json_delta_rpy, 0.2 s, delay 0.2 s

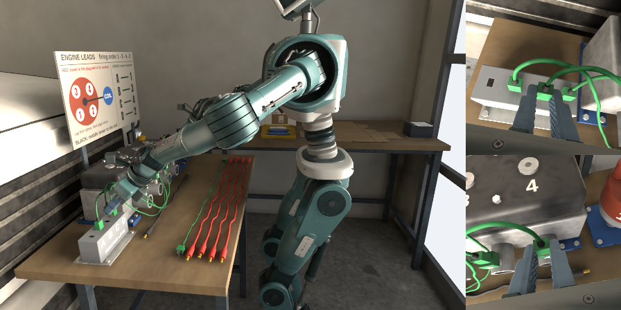R 519 -117 165, 68 -1 -73, 1 -100 2, 17. L 561 334 116, 68 -1 -73, -2 -100 -1, 17. Base. Camera 117 1041 512, 13 -94 -31, -99 -13 -2

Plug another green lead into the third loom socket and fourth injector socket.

{"right": {"position": {"x": 0.3, "y": -0.1, "z": -0.2}, "grip": 0.00}, "left": {"grip": 0.00}}
